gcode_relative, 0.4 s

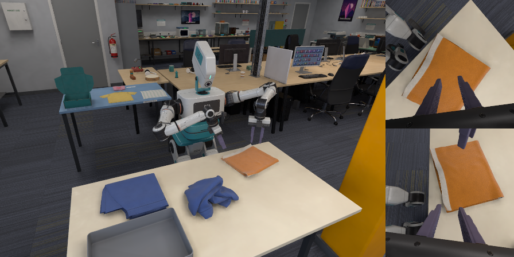R 393 -3 877, 7 40 -92, 98 -18 0, 45. L 453 211 891, 0 0 -100, 59 81 0, 42. Base. Camera 1463 -677 1635, -82 35 -46, 39 92 1

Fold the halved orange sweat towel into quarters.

T1 G91 G1 X3.1 Y0.5 Z-3.9 A-1.0 B1.0 C-15.3 S44.8
T2 G91 G1 X29.3 Y-25.3 Z-4.2 A-0.3 B0.2 C10.8 S42.3
